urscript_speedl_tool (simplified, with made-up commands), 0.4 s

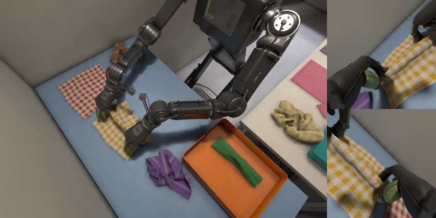R -222 806 399, -2 100 -3, -63 -3 -77, 46, tips 15 16 124, 23 77 125, 6 77 125, -10 41 66, -21 39 59. L -88 774 251, -4 100 -3, 86 5 51, 0, tips 16 -44 121, 24 -56 124, 6 -56 124, -10 -43 56, -22 -42 51. Base. Camera 830, 5 88 46, 100 -5 0

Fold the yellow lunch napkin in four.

right: speedl(in_tool([0.004, -0.004, 0.015, 0.00, 0.00, 0.00]), a=5)
right: rq_move(133)
right: set_thumb([0.000, 0.000, 0.000])
right: set_index([0.000, 0.000, 0.000])
right: set_middle([0.000, 0.000, 0.000])
right: set_ring([0.000, 0.000, 0.000])
right: set_little([0.000, 0.000, 0.000])
left: speedl(in_tool([0.000, 0.000, 0.000, 0.00, 0.00, 0.00]), a=5)
left: rq_move(255)
left: set_thumb([0.000, 0.000, 0.000])
left: set_index([0.000, 0.000, 0.000])
left: set_middle([0.000, 0.000, 0.000])
left: set_ring([0.000, 0.000, 0.000])
left: set_little([0.000, 0.000, 0.000])
set_base([0.000, 0.000, 0.000])
